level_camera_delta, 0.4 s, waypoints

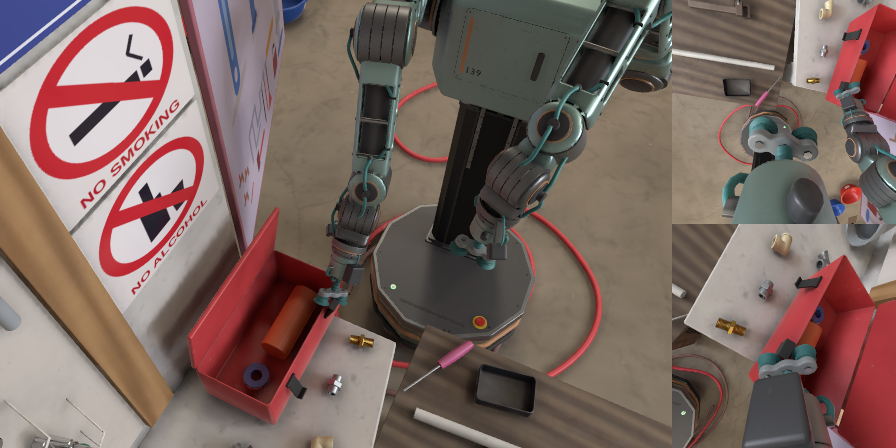R -14 1047 563, -29 75 -60, -75 -57 -33, 40. L 222 822 528, -16 99 -5, -87 -12 47, 40. Camera 1164, 0 81 58, 100 0 0

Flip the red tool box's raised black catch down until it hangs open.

R518497493499503497500 L500500500
